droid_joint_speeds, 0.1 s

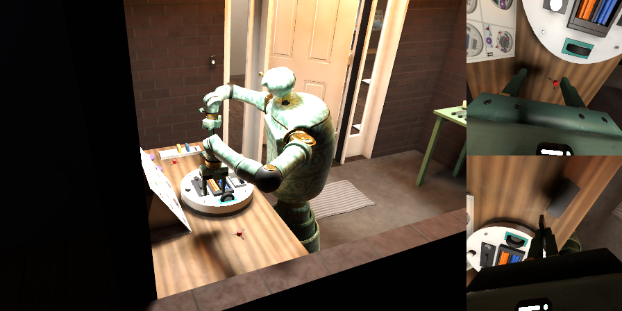R joints 100 54 -81 125 -128 120 68, 418 -218 186, 1 -1 -100, -61 -79 0, 7. L joints 108 58 -93 119 131 -111 22, 443 251 178, 0 0 -100, -97 -25 0, 68. Torso joints 259. Base. Camera 537 1465 1022, -12 -87 -49, -99 12 3

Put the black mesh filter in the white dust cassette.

[-0.03, -0.71, 0.03, 0.20, 0.01, -0.02, 0.14, 1.00, 0.00, 0.00, 0.00, 0.01, 0.00, 0.00, 0.01, 0.38, 0.000, 0.000, 0.000, 0.00]
